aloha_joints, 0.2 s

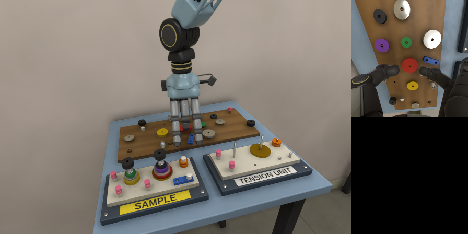R joints 36 41 25 103 -24 42 -134, 690 -193 42, -1 1 -100, -73 69 1, 46, tips 0 -36 158, 30 125 157, 0 34 160, -30 125 157. Torso joints 524. Base. Camera 307 201 382, 64 -59 -50, -71 -70 -8
[0.627, 0.709, 0.440, 1.804, -0.417, 0.736, -2.345, 0.30, 0.000, -0.036, 0.158, 0.030, 0.125, 0.157, 0.000, 0.034, 0.160, -0.030, 0.125, 0.157, 0.524, 0.000, 0.000, 0.000]

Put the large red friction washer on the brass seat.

[0.619, 0.720, 0.434, 1.805, -0.423, 0.724, -2.338, 0.31, 0.000, -0.036, 0.159, 0.030, 0.125, 0.157, 0.000, 0.033, 0.160, -0.030, 0.125, 0.157, 0.524, 0.000, 0.000, 0.000]
